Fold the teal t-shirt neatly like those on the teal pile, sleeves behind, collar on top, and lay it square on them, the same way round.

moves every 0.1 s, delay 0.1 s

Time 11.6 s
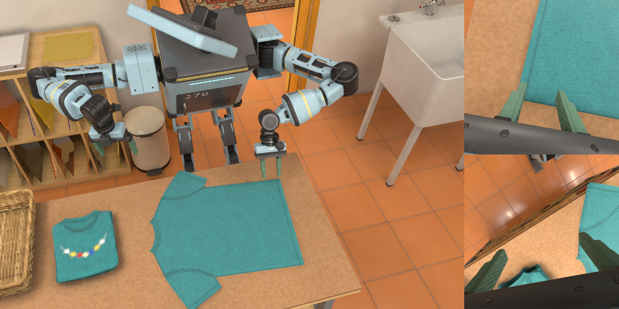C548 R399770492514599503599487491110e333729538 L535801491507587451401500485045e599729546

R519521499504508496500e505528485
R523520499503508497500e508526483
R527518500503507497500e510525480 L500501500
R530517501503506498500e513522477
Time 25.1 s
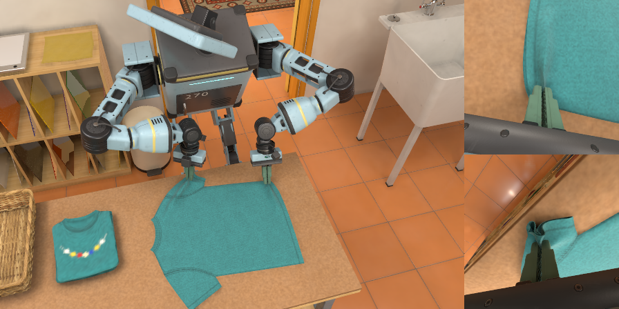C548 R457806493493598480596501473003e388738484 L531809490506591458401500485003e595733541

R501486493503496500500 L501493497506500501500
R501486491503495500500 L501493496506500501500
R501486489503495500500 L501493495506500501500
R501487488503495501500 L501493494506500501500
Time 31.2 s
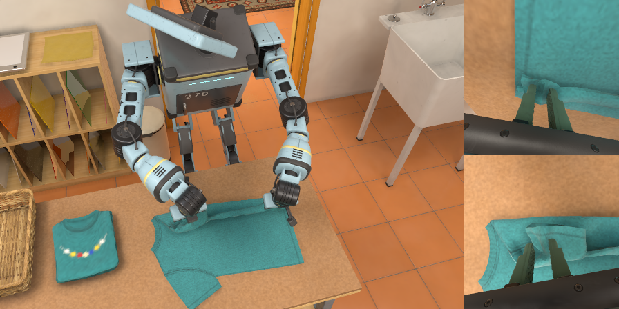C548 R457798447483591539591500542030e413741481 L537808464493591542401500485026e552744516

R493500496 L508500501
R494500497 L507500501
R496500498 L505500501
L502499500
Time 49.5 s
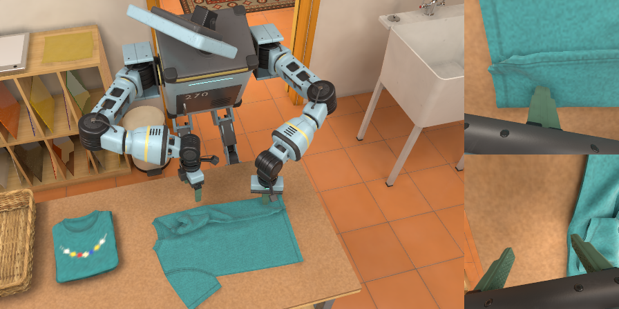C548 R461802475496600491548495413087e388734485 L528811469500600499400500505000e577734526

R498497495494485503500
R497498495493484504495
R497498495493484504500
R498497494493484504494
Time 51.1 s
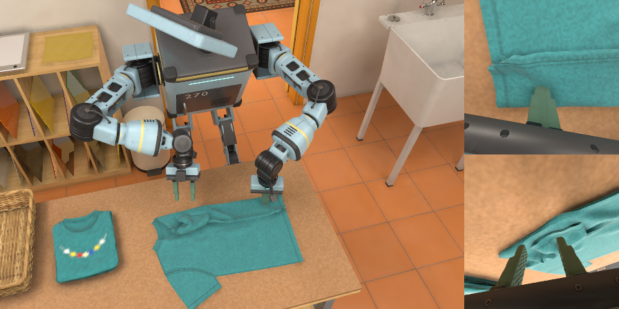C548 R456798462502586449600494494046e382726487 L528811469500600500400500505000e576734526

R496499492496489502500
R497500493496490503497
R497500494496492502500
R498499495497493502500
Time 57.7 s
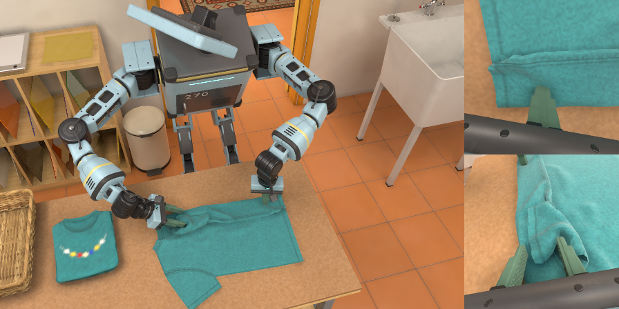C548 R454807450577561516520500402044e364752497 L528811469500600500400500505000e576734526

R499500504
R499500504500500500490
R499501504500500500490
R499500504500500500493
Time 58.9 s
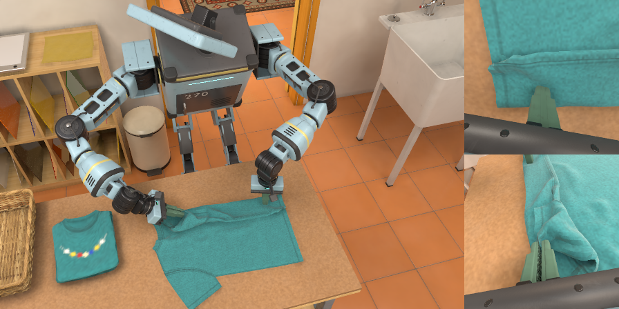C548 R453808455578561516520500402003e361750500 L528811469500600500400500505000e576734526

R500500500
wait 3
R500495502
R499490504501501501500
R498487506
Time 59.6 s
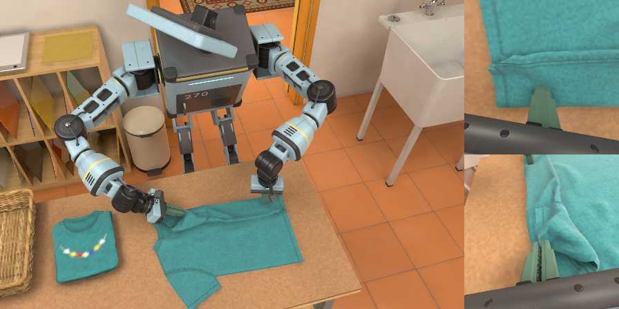C548 R453806455577561516520500402003e361750500 L528811469500600500400500505000e576734526

R498486507502501501500
R498484508502502502500
R498484510502502502500
R497484512502501501500
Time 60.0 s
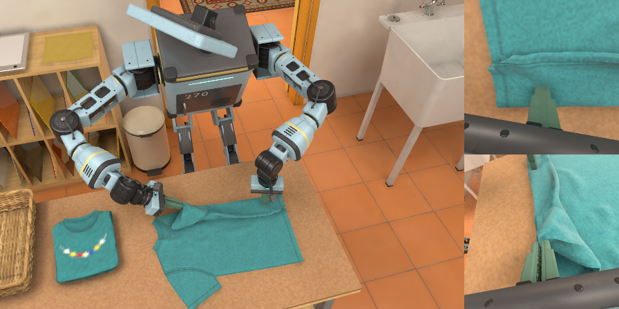C548 R452799459576563515517503402003e357746502 L528811469500600500400500505000e576734526

R497484513503501501500
R497484514503503502500
R496485517504503502500
R495485518504504502500
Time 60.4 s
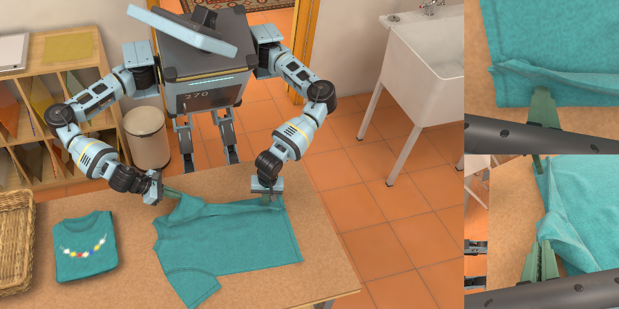C548 R451792465575564515513507401003e353742505 L528811469500600500400500505000e576734526

R495485520505504502500
R495487521505504502500
R495490522505504503500
R495493521505504503500
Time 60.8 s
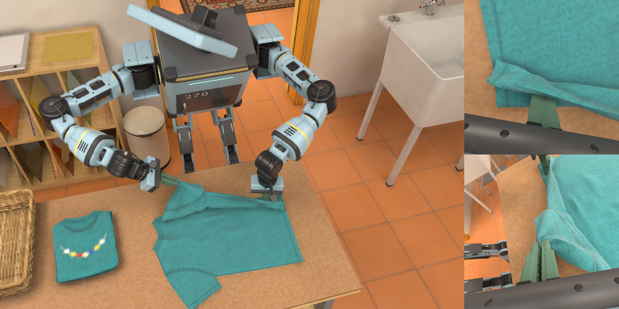C548 R448786474574566515507515401003e348739511 L528811469500600500400500505000e576734526

R495496520505504502500
R495499520504503501500e491495512
R495501518503502501500
R495502516503502502500
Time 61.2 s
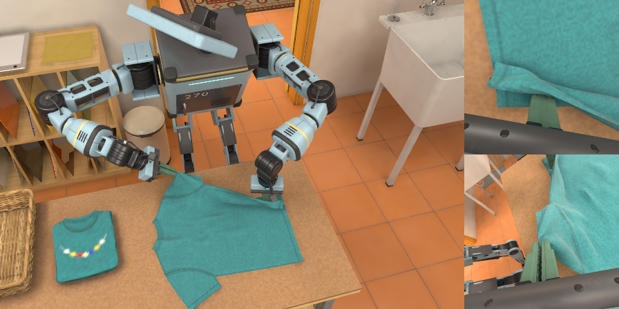C548 R446785483573567515501521402003e343737517 L528811469500600500400500505000e576734526

R495503516503502502500
R496503514502502501500
R497504511502502501500
R498503507
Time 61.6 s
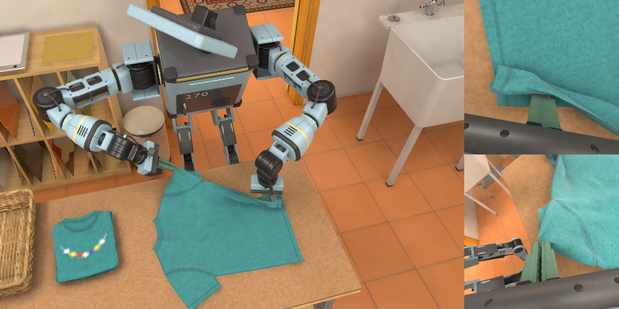C548 R445786489572568515497524403003e341737521 L528811469500600500400500506000e576734526

hold
hold
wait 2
R500498497502502500500
R501497495505504501500
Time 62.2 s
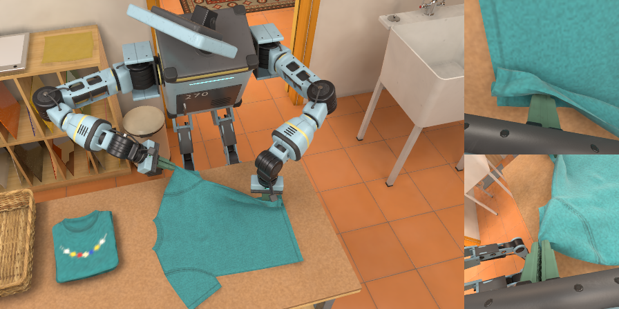C548 R444787491572568515496525403003e340738522 L528811469500600500400500506000e576734526

R501497494506505501500
R501496494506505501500
R501496494506506501500
R502496493506507502500
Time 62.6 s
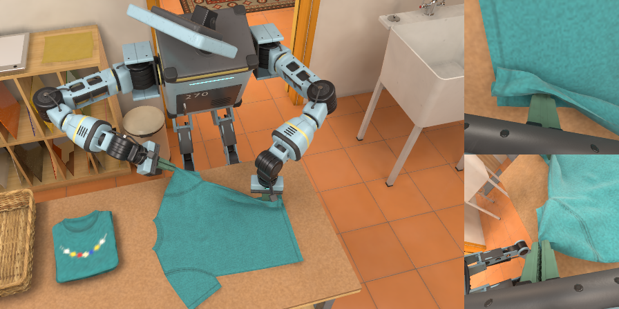C548 R445785488572568515489533406003e341737521 L528811469500600500400500506000e576734526

R502496492507507502500
R502496492508507502500
R502496491508507502500
R502496491508507501500
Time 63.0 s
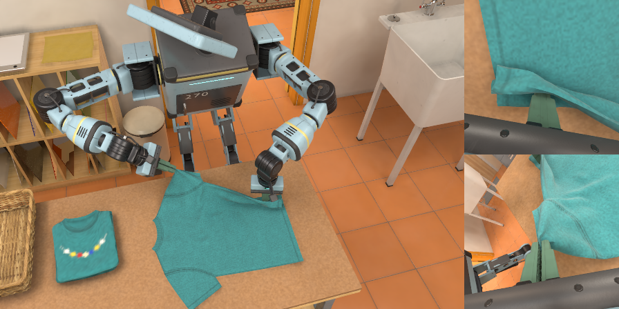C548 R446784485572568515479542412003e342737518 L528811469500600500400500506000e576734526

R503496490509508501500
R503496489509509502500
R503496489509509503500
R503497489509509502500
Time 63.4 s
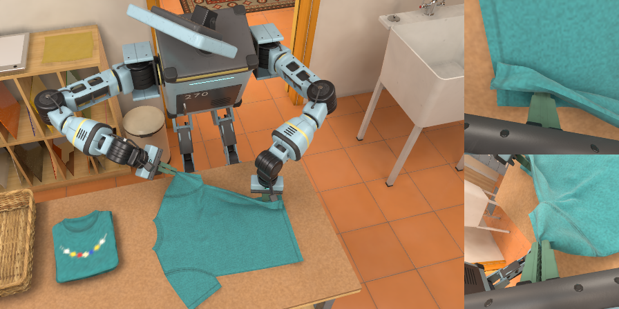C548 R447782481572568515467552421003e344736516 L528811469500600500400500505000e576734526

R503497488510509502500
R503497488510510502500
R503497487510510502500
R503497487511510502500
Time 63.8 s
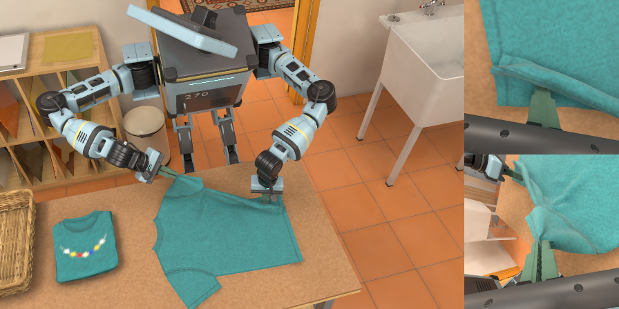C548 R448780476572568515455562436003e347735512 L528811469500600500400500505000e576734526

R503497486511510502500e508493491
R503498486511511503500
R503498485511511503500
R503499485511511503500
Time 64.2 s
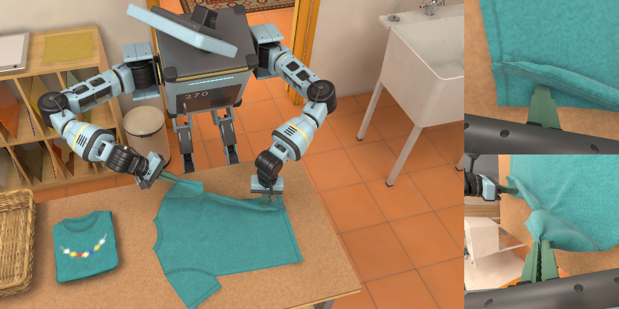C548 R450779470572568515444569455003e350733509 L528811469500600500400500505000e576733526

R503498485511511502500
R503499485511511502500
R503499485512510503500
R503500485512510503500
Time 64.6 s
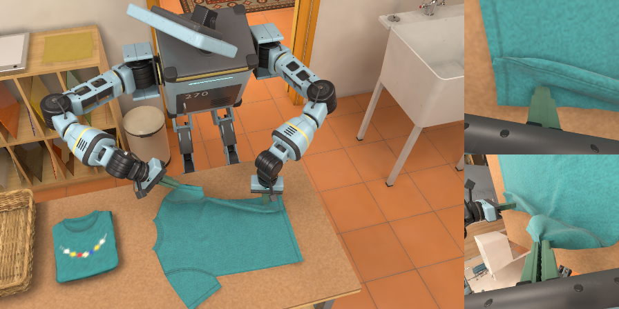C548 R451778463572568514436573477003e354732505 L528811469500600500400500505000e576734526

R503501485512510503500
R503503485512509503500
R503504485512509503500
R502505484512509503500
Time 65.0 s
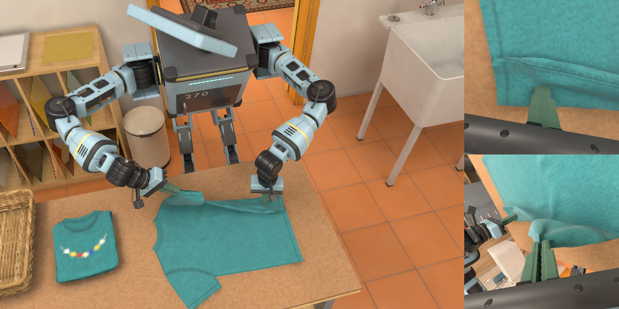C548 R452779457571568517431572501003e359731500 L528811469500600500400500505000e576734526

R502505485512509503500
R503506486511509503500
R503506487511509503500
R502506487511508503500
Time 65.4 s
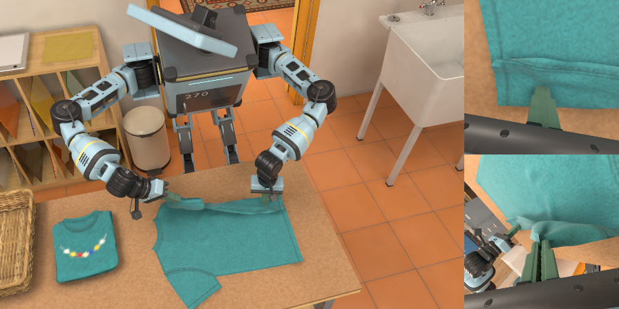C548 R453781450571568519429567523003e364731496 L528811469500600500400500505000e576734526

R502506488511507504500
R502506489511507504500
R502507490511507503500e514499492
R501508491510507503500
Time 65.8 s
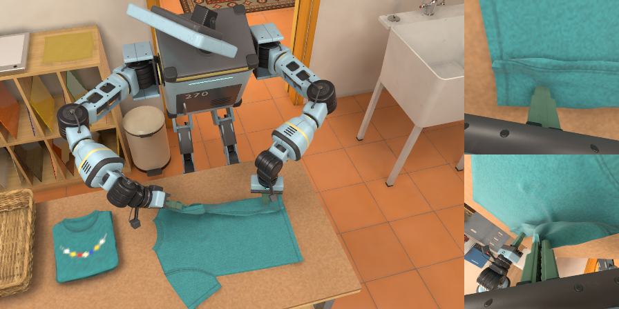C548 R454783445569568523430557542003e370732492 L528811469500600500400500505000e576734526

R502507491509507504500
R502508491509506504500
R502508492509506503500
R501508493509506503500
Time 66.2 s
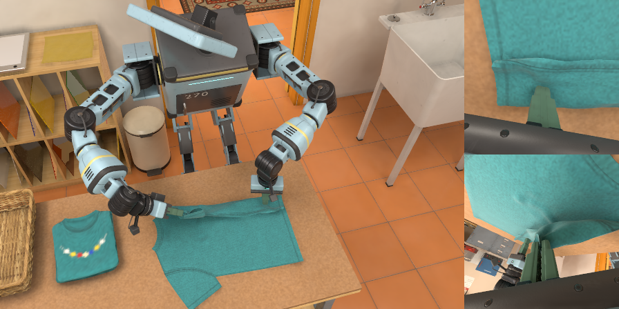C548 R455787441568568526432546557003e376732489 L528811469500600500400500505000e576734526

R500508494508505503500
R501508494508504503500
R501507494507504503500
R502507495506505502500
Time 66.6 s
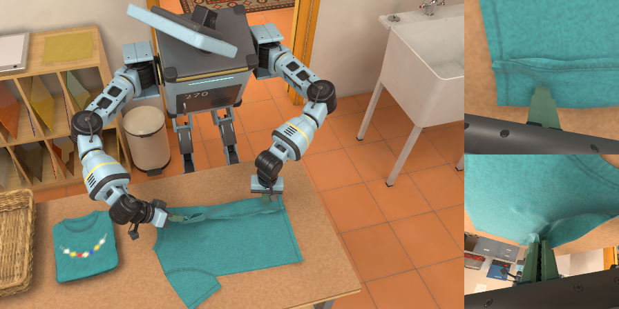C548 R455790438568567530435535568003e382734487 L528811469500600500400500505000e576734526

R501507496506505502500
R501506496506503502500
hold
hold
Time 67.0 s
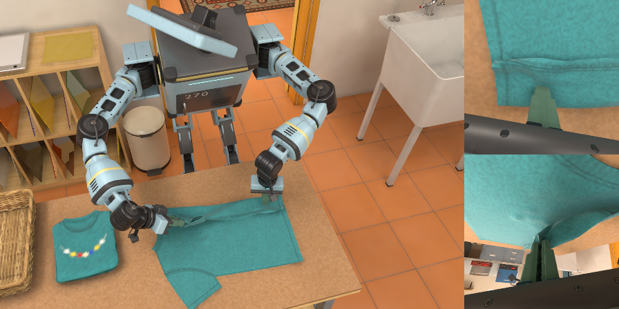C548 R456793436567567532439526575003e386737485 L528811469500600500400500505000e576734526

R500500500
hold
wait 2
R500502498502502501500
R501504496503503501500
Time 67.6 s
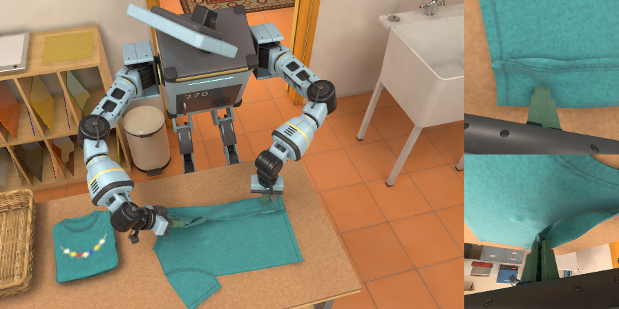C548 R456793436567567532439526575003e386737485 L528811469500600500400500505000e576734526

R502505494504504502500
R502506494504504502500
R502509494505504502500
R502510493505505503500
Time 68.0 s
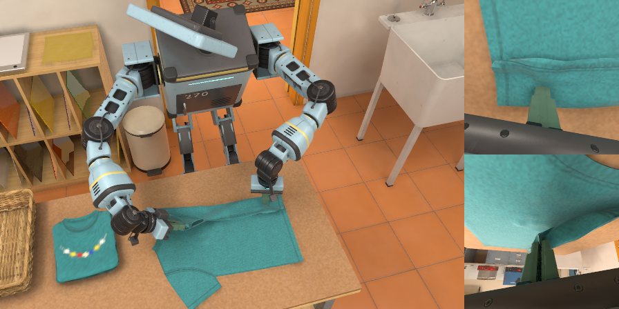C548 R456795434567567532442521579003e389738484 L528811469500600500400500505000e576734526

R503511492505506503500
R503512493506506503500
R503513493506505503500
R502513493505505502500
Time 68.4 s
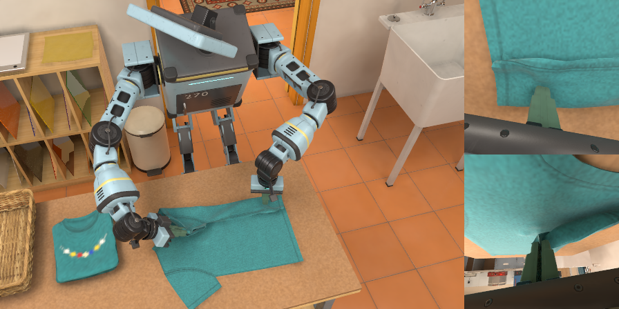C548 R457800431567567532448511585003e396742483 L528811469500600500400500505000e576734526

R502514494504505502500
R502513494504505502500
R502512495504504502500
R502510496503503502500
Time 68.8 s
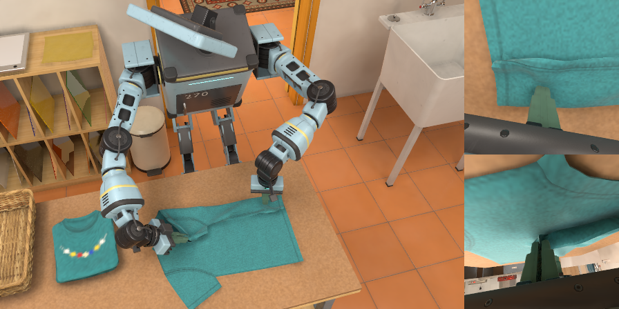C548 R458805428568567532455503589003e403748482 L528811469500600500400500505000e576734526

R501505498
hold
hold
hold
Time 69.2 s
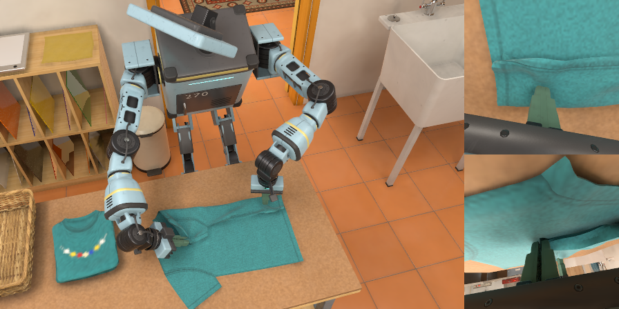C548 R459808427567567532457500590003e408751482 L528811469500600500400500505000e576734526

R501501496500500500513 L500497500
R502501495500500500525 L500492501
R503500497 L500488500
R501500499 L500486499
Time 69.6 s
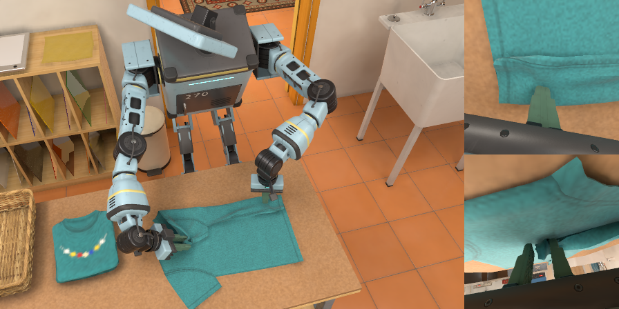C548 R459808426567567532457500590028e413753483 L528809470500600500400500505000e577733526

L500491500
R500500500
hold
hold
R495498500500501500503 L501496498500497500510
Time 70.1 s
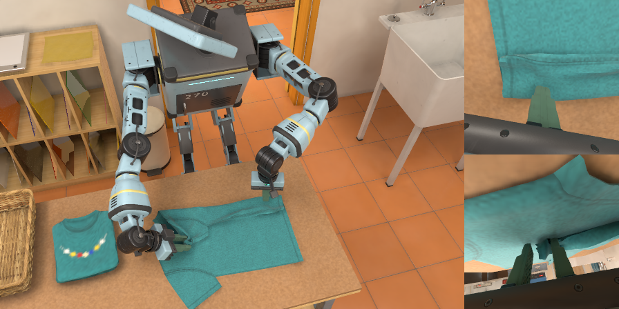C548 R459808426567567532457500590028e416754483 L528806470500600500400500505000e577731526

R490497501500502500504 L503492497500493500509
R486495501500503500500 L503489496500491500500
R487495501500503501500 L504489496500491500505
R489494500500503501500 L505489496500490500500
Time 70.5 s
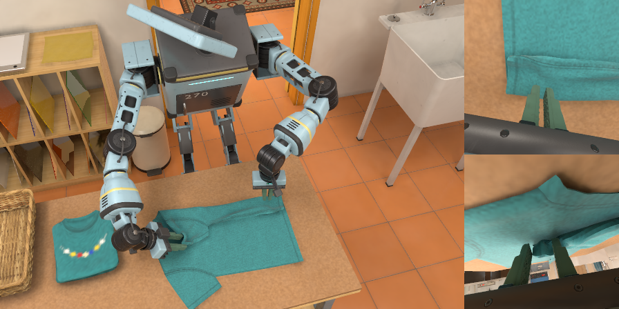C548 R455807426568567530460500592032e405750482 L529802468500600500400500495009e577730526

R492494499500504500500 L506490495500489500506
R494493498500505500503 L505490494500488500500
R496491496500506501500 L504492494500487500500
R498489495500506501500 L504495494500486500500
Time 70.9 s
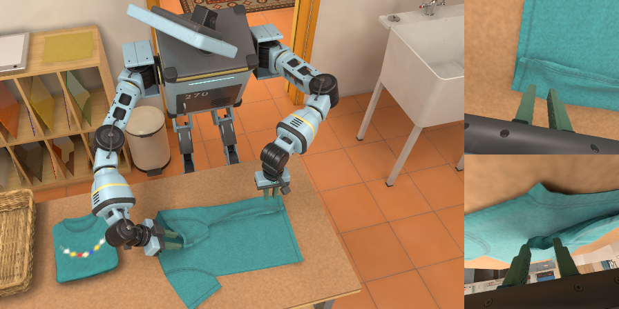C548 R452804425569568525466500594035e396746483 L531798466500600500403500477019e577728527

R498489496500506500500 L505498493500485500503
R498488496500507500500 L504499492500485500500e496498498
R499488496500507500500 L504499492500485500500e495498497
R500489495500507500500 L504499492500484500500e496499498
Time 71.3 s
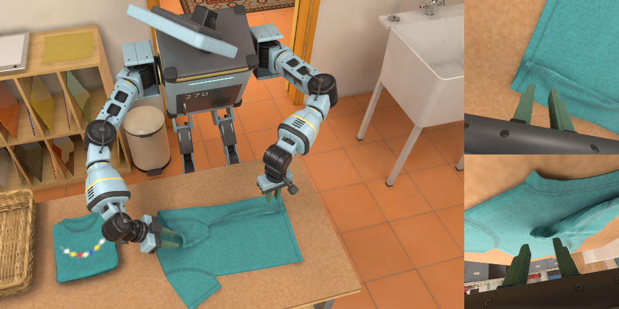C548 R451799423571568518476500597035e390741484 L533797463500600500410500456022e576727526

R501493495500508500500 L505500492500484500503e496499498
R502496495500508500500e493491502 L505500492500484500500
R501497495500508500500 L505499492500483500500
R502498494500508500500 L505499492500483500500
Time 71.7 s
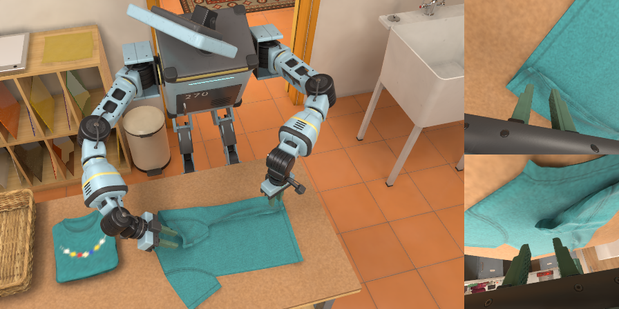C548 R452796421573568509488500599035e386737485 L535796459500600500424500435025e574726525

R503500494501508500500 L504500492500483500503
R504499494500508500500 L504500491500483500500
R504499493500508500500 L504500491500483499500
R504499492500508500500 L504499492500483499500
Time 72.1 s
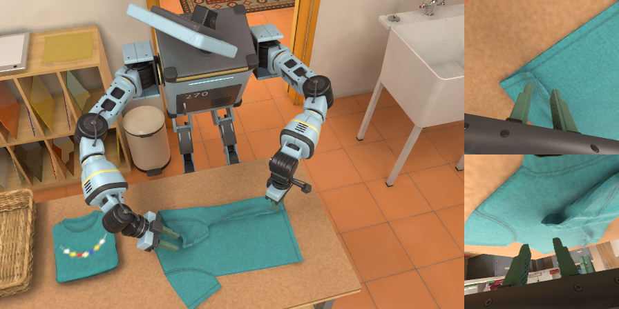C548 R453795418573568500500500600035e384735486 L537796455500600500444500417028e572727524

R504500492500507500500 L504499492499483500503
R505500493500507500500 L505500492499484500500
R506500493500507500500 L505500493500485500500
R506500492500507500500 L504500493500485500500
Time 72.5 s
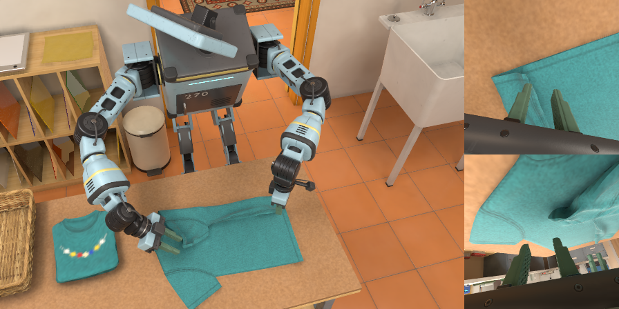C548 R455795415573568492511499599035e384734486 L539796452500600500467500406031e569728522

R506500491500507500500 L503500493500485500500
R506499492500507500500 L503500493500486500500
R506499493500506500500 L503500494500487500503
R506500493500506500500 L503500495500488500500
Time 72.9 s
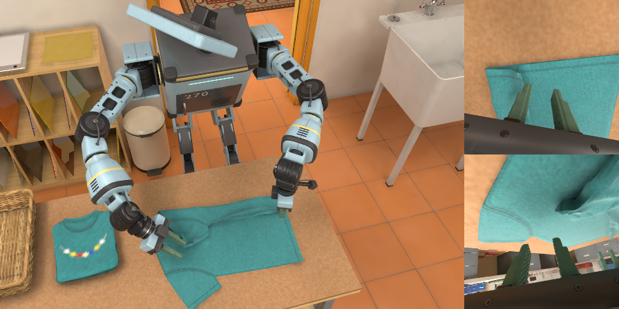C548 R458795411572568484522499598035e386733485 L541796449500600500489500401031e567729521

R506501493500505500500 L503500495500489500500
R506500494500505500500 L503500494500490500500
R506500494500505500500 L502500495500490500500
R505500494499504500500 L502500496500491499500
